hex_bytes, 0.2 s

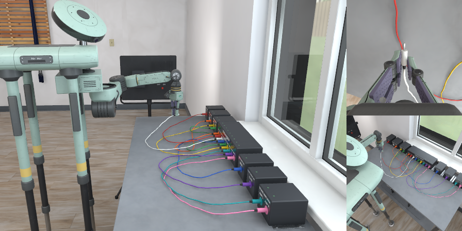R 17 516 1787, 0 100 0, 59 0 -81, 10. Base. Camera 597, 0 29 96, 100 0 0

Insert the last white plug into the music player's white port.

9468BB7F37FC8009AEFFF800800800
